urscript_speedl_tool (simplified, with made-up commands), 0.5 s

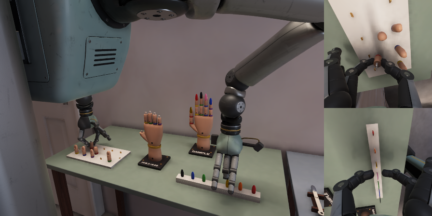R 196 405 583, -4 100 -8, -44 -9 -90, 16, tips 0 -18 129, 23 103 129, 0 16 131, -23 103 129. L -372 427 924, 0 100 0, -73 0 -68, 11, tips 0 14 144, 23 -88 140, 0 -14 146, -23 -90 139. Base. Camera 473, -1 27 96, 100 5 0

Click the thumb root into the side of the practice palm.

right: speedl(in_tool([0.000, 0.000, 0.000, 0.00, 0.00, 0.00]), a=5)
right: rq_move(224)
right: set_thumb([0.000, 0.000, 0.000])
right: set_index([0.000, 0.000, 0.000])
right: set_middle([0.000, 0.000, 0.000])
right: set_ring([0.000, 0.000, 0.000])
left: speedl(in_tool([0.083, -0.044, -0.098, 0.00, 0.00, 0.75]), a=5)
left: rq_move(255)
left: set_thumb([0.000, 0.000, 0.000])
left: set_index([0.000, 0.009, 0.007])
left: set_middle([0.000, 0.000, 0.000])
left: set_ring([0.000, 0.002, 0.002])
set_base([0.000, 0.000, 0.000])
